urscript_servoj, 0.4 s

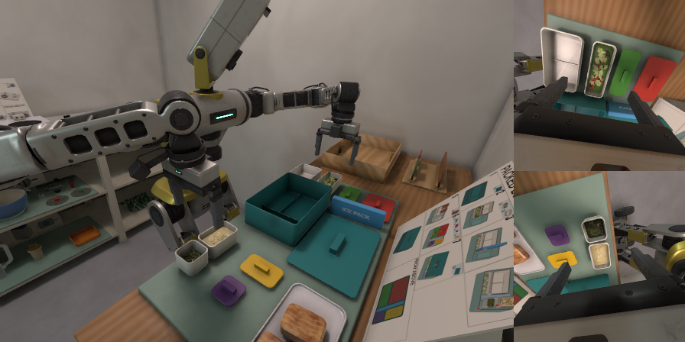R joints 102 81 -82 136 -69 97 -32, 277 -265 153, -3 12 -99, -100 1 3, 110. L joints 96 57 -82 113 -81 101 -34, 396 236 148, 0 -1 -100, 100 -2 0, 110. Torso joints 384. Base. Camera 607 -533 449, -51 74 -44, 81 58 4
servoj([1.7761, 1.4194, -1.4309, 2.3756, -1.2067, 1.6983, -0.5576]) # right
rq_move(0) # right
servoj([1.6796, 1.0009, -1.4295, 1.9746, -1.4176, 1.7577, -0.5937]) # left
rq_move(0) # left
set_torso([0.384])
set_base([0.000, 0.000, 0.0000])

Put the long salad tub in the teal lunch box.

servoj([1.7709, 1.4482, -1.4281, 2.3916, -1.2971, 1.7770, -0.5729]) # right
set_base([0.000, 0.000, -0.0005])
